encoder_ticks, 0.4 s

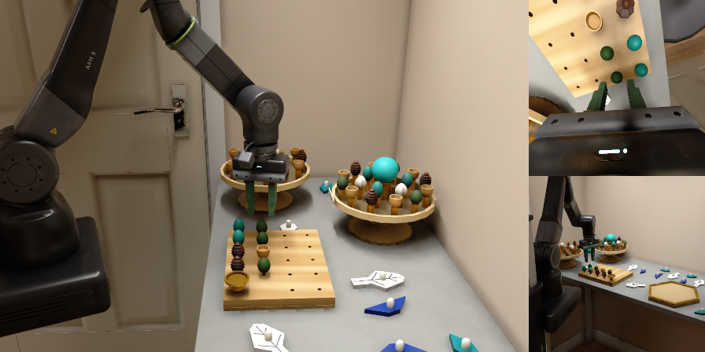R joints -2 39 98 0 43 -52, 503 -46 91, 0 0 -100, -81 59 0, 34. Torso joints 469. Base. Camera 149 -915 559, 35 85 -39, 92 -39 -1
2021,2494,3167,2049,2532,1461,34,469,0,0,2048

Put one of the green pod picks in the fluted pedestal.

2021,2540,3173,2050,2479,1460,34,469,0,0,2048
